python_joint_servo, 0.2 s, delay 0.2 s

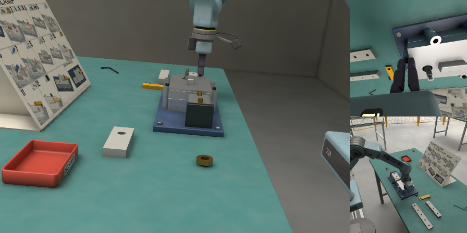R joints 44 35 27 100 -35 57 -27, 523 -225 91, 0 0 -100, -5 100 0, 7. Torso joints 506. Base. Camera 571 902 317, 1 -95 -31, -100 -4 8
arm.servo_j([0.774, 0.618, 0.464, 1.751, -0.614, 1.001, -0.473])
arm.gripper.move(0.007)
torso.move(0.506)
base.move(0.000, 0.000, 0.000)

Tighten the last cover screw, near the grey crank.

arm.servo_j([0.623, 0.595, 0.248, 1.739, -0.446, 0.972, 0.343])
arm.gripper.move(0.000)
torso.move(0.507)
base.move(0.000, 0.000, 0.001)
